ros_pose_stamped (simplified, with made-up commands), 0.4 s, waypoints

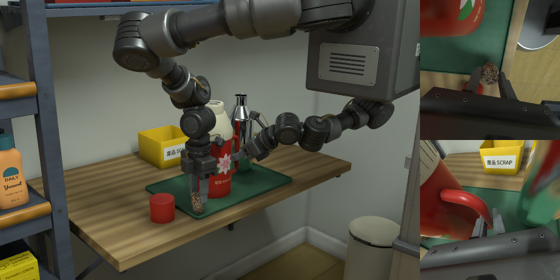R 500 -49 82, 78 25 -58, 31 -95 0, 13. L 436 172 55, 0 0 -100, -97 25 -1, 37. Base. Camera -328 975 588, 63 -70 -32, -74 -67 0
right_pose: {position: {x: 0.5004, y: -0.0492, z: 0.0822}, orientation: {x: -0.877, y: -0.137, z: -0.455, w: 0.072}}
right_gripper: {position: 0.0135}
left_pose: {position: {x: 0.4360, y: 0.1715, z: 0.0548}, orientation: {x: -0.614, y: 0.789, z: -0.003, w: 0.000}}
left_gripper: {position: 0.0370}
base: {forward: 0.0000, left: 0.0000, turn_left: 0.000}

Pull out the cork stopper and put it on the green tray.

right_pose: {position: {x: 0.5008, y: -0.0492, z: 0.0818}, orientation: {x: -0.877, y: -0.137, z: -0.455, w: 0.072}}
right_gripper: {position: 0.0001}
left_pose: {position: {x: 0.4360, y: 0.1714, z: 0.0481}, orientation: {x: -0.615, y: 0.788, z: -0.004, w: 0.001}}
left_gripper: {position: 0.0560}
base: {forward: 0.0001, left: 0.0000, turn_left: 0.000}
